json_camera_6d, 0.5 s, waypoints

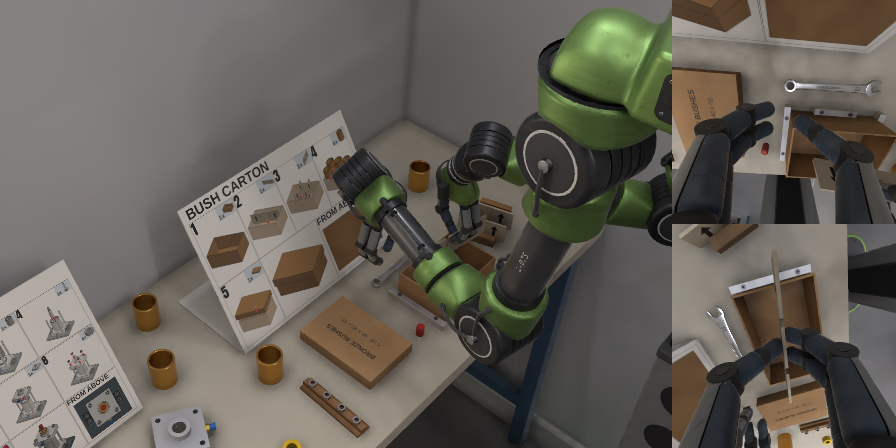R 233 17 1644, 7 79 61, 62 45 -65, 0, tips 0 -7 145, 12 7 146, -12 7 146. L 86 50 1626, -2 74 68, 68 -49 55, 20, tips 0 19 146, 12 -18 147, -12 -18 147. Base. Camera 1249, 2 -74 -68
{"right": {"position": [0.233, 0.017, 1.644], "rotation": [0.783, -0.422, 0.456, 0.618, 0.445, -0.648], "gripper": 0.000, "thumb": [0.000, -0.007, 0.145], "index": [0.012, 0.007, 0.146], "middle": [-0.012, 0.007, 0.146]}, "left": {"position": [0.086, 0.050, 1.626], "rotation": [-0.731, -0.471, 0.493, 0.682, -0.486, 0.547], "gripper": 0.020, "thumb": [0.000, 0.019, 0.146], "index": [0.012, -0.018, 0.147], "middle": [-0.012, -0.018, 0.147]}, "base": [0.000, 0.000, 0.000]}

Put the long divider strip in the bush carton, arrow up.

{"right": {"position": [0.218, 0.035, 1.623], "rotation": [0.676, -0.490, 0.550, 0.733, 0.367, -0.573], "gripper": 0.001, "thumb": [0.000, 0.007, 0.137], "index": [0.012, -0.004, 0.141], "middle": [-0.012, -0.004, 0.141]}, "left": {"position": [0.086, 0.050, 1.626], "rotation": [-0.731, -0.471, 0.494, 0.682, -0.486, 0.547], "gripper": 0.020, "thumb": [0.000, 0.019, 0.145], "index": [0.012, -0.018, 0.147], "middle": [-0.012, -0.018, 0.147]}, "base": [0.000, 0.000, 0.000]}
